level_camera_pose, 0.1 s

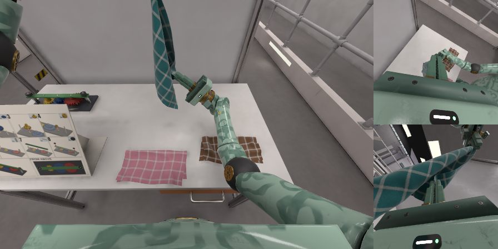R -32 290 453, -81 -54 21, 56 -83 5, 2. L -80 39 455, 68 69 24, 35 -1 -94, 2. Base. Head 0 52. Camera 1427, 0 79 62, 100 0 0
R492572363419446521556417505002 L480510364568569524535499406002 B500500500 E500500

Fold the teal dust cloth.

R494572363416451524553418520000 L480512363569568524533499406005
